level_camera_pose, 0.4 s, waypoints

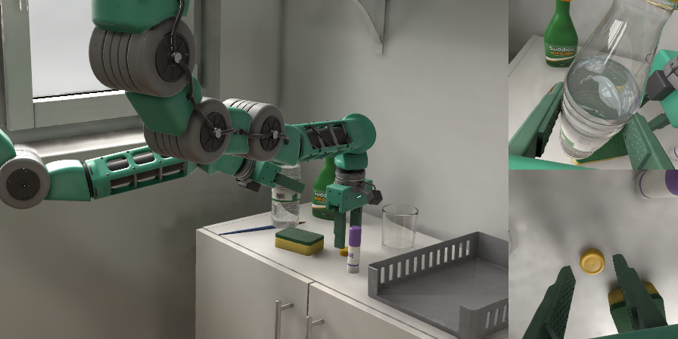R 217 641 1745, 0 100 -1, -65 0 -76, 46. L 94 528 1813, 72 44 54, 60 0 -80, 60. Base. Camera 666, 1 26 96, 100 -2 0
R554660686500600499435500424046 L523632703572544554560500420060 B500500500

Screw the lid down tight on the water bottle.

R554666686500600500435500424043 L524632703572544553560500420051 B501500500
